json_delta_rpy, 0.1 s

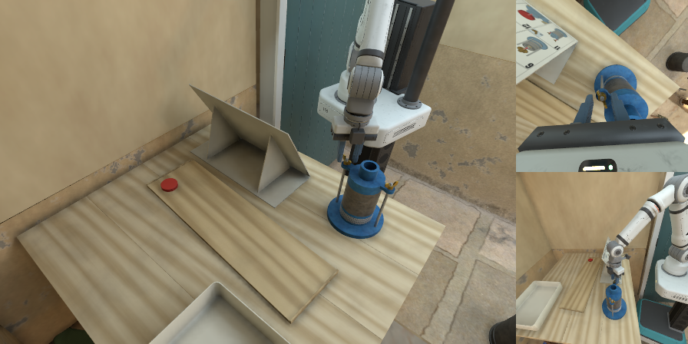R 429 310 196, 1 1 -100, -82 57 0, 32. Base. Camera 1021 757 778, -41 -62 -67, -84 55 0

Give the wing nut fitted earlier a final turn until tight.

{}
